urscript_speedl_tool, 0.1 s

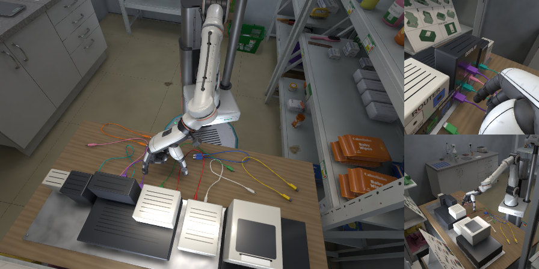R -105 718 318, 0 92 -40, -100 0 2, 93, tips 22 -13 176, 21 140 178, 9 62 105, -14 57 94, -30 55 84. Base. Camera 810, 5 82 57, 100 -5 0

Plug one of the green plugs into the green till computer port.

speedl(in_tool([-0.011, 0.001, 0.014, 0.00, 0.00, 0.00]), a=5)
rq_move(117)
set_thumb([0.000, 0.052, 0.004])
set_index([-0.005, -0.016, 0.003])
set_middle([0.000, 0.000, 0.000])
set_ring([0.000, 0.000, 0.000])
set_little([0.000, 0.000, 0.000])
set_base([0.000, 0.000, 0.00])
